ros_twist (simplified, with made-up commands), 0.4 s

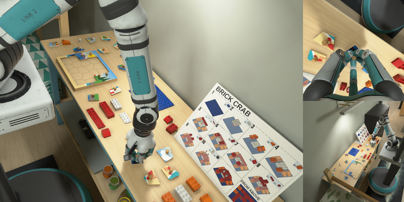R 404 -230 47, 0 0 -100, 39 92 0, 9, tips 0 -10 147, 11 -3 147, 8 11 146, -8 10 147, -10 -4 147. Base. Camera 66 -612 792, 50 55 -67, 82 -55 16

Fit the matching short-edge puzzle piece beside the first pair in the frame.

twist: {linear: {x: -0.001, y: 0.147, z: 0.107}, angular: {x: 0.00, y: 0.00, z: -0.59}}
gripper: {position: 0.000}
thumb: {thumb_x: 0.000, thumb_y: 0.004, thumb_z: -0.003}
index: {index_x: -0.004, index_y: 0.000, index_z: -0.002}
middle: {middle_x: 0.000, middle_y: -0.003, middle_z: -0.001}
ring: {ring_x: 0.005, ring_y: -0.003, ring_z: -0.005}
little: {little_x: 0.001, little_y: 0.004, little_z: -0.001}
cmd_vel: {linear: {x: 0.000, y: 0.000}, angular: {z: 0.000}}
